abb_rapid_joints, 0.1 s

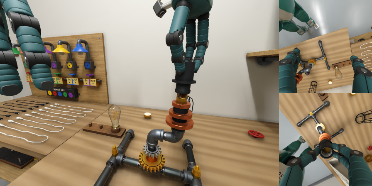R joints 102 55 -70 105 -74 95 -57, 410 -112 308, 0 -1 -100, 64 -77 1, 25, tips 0 -21 145, 12 22 146, -12 22 146. L joints 96 64 -62 121 107 -96 -50, 352 146 300, 0 0 -100, 64 77 0, 126, tips 0 76 145, 12 -74 147, -12 -74 147. Torso joints 487. Base. Head -4 16. Camera 201 -6 312, 96 -7 -28, -7 -100 0
T_ROB_R: MoveAbsJ [102.2,55.4,-70.0,105.5,-73.9,95.4,-56.6], vmax, fine, tool0;
T_ROB_R: g_MoveTo 25.2;
T_ROB_R: Set_thumb [0.0,-20.6,144.9];
T_ROB_R: Set_index [11.5,21.8,146.4];
T_ROB_R: Set_middle [-11.5,21.7,145.8];
T_ROB_L: MoveAbsJ [95.7,63.8,-62.4,120.8,107.4,-96.3,-50.2], vmax, fine, tool0;
T_ROB_L: g_MoveTo 126.1;
T_ROB_L: Set_thumb [0.0,75.6,145.3];
T_ROB_L: Set_index [11.5,-74.0,146.5];
T_ROB_L: Set_middle [-11.5,-73.9,146.7];
Set_torso [487.4];
Set_base [0.0,0.0,0.0];
Set_head [-4.0,16.0];

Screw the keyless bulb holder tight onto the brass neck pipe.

T_ROB_R: MoveAbsJ [103.5,55.7,-71.8,105.1,-73.0,94.4,-31.3], vmax, fine, tool0;
T_ROB_R: g_MoveTo 10.3;
T_ROB_R: Set_thumb [0.0,0.7,135.8];
T_ROB_R: Set_index [11.5,4.6,140.6];
T_ROB_R: Set_middle [-11.5,6.8,140.5];
T_ROB_L: MoveAbsJ [95.7,63.7,-62.4,120.8,107.4,-96.4,-50.2], vmax, fine, tool0;
T_ROB_L: Set_thumb [0.0,75.0,145.6];
T_ROB_L: Set_index [11.5,-74.4,146.4];
T_ROB_L: Set_middle [-11.5,-74.3,146.6];
Set_base [0.2,0.1,0.0];
